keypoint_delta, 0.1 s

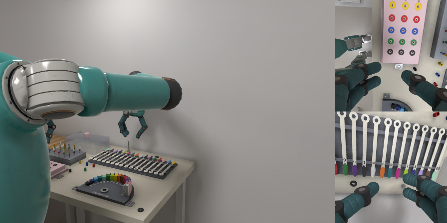R -145 354 1065, -11 98 15, -96 -14 23, 34, tips 0 -26 145, 12 25 146, -12 25 146. L -444 331 895, -1 100 1, 42 0 91, 29, tips 0 24 146, 12 -22 147, -12 -22 147. Base. Camera 474, 0 23 97, 100 -1 0

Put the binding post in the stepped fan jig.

R490507530502500503494497505t500498500i500502500m500502500 L500500500t500501499i500500500m500500500 B500500500
